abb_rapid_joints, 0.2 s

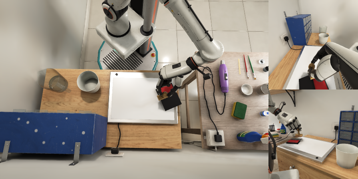R joints -97 25 94 -78 106 142, 206 549 146, 47 33 -82, 59 -81 1, 11, tips 21 44 176, 22 89 178, 10 64 89, -15 61 79, -31 59 72. Torso joints 394. Camera 443 561 944, -16 -17 -97, -72 69 0
MoveAbsJ [-96.8,24.8,93.6,-77.9,106.2,141.8], vmax, fine, tool0;
g_MoveTo 11.1;
Set_thumb [21.4,43.9,176.2];
Set_index [21.9,88.7,177.8];
Set_middle [9.6,63.9,88.8];
Set_ring [-14.7,61.0,79.3];
Set_little [-31.3,59.4,72.0];
Set_torso [393.8];

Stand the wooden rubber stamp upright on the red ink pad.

MoveAbsJ [-100.7,25.2,94.8,-76.7,107.6,143.9], vmax, fine, tool0;
g_MoveTo 0.0;
Set_thumb [22.6,58.7,172.1];
Set_index [24.0,75.0,173.6];
Set_middle [9.5,63.2,88.6];
Set_ring [-15.1,61.5,79.0];
Set_little [-30.3,58.5,72.8];
